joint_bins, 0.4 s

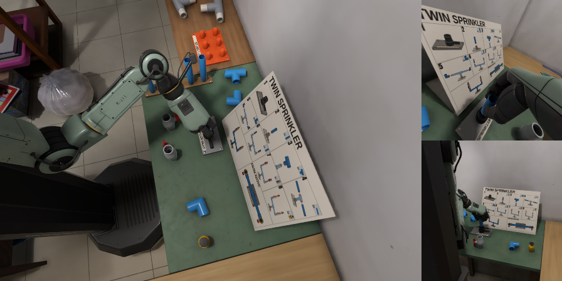R joints -23 3 104 -40 -97 97, 549 52 122, 27 5 -96, 22 -98 1, 17, tips 20 37 149, 31 72 150, 8 74 149, -13 51 67. Torso joints 762. Base. Camera 487 -269 821, 8 34 -94, 96 -28 -2

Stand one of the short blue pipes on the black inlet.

127 128 122 127 131 131 5 128 128 128 128 128 128 128 128 128 128 128 128 128 128 128 128
